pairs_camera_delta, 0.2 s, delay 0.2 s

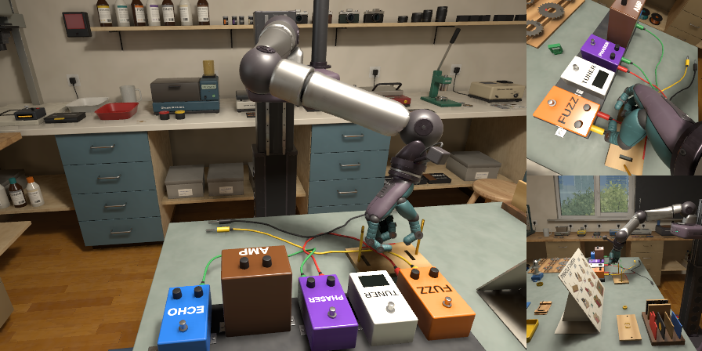R 266 145 659, 34 94 9, -94 34 6, 13, tips 17 28 106, 17 67 108, 7 44 72, -10 40 62, -22 40 56. Base. Camera 499, -1 -91 -41

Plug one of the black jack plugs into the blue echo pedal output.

position x=-80 y=-51 z=+37 rotation rx=-8.1 ry=+14.0 rz=+6.0 grip=-1 thumb thumb_x=+0 thumb_y=+0 thumb_z=+0 index index_x=+0 index_y=-1 index_z=+0 middle middle_x=+0 middle_y=+0 middle_z=+2 ring ring_x=+0 ring_y=+0 ring_z=+4 little little_x=+0 little_y=+0 little_z=+2 | base forward=+0 left=+0 turn_left=+0.0
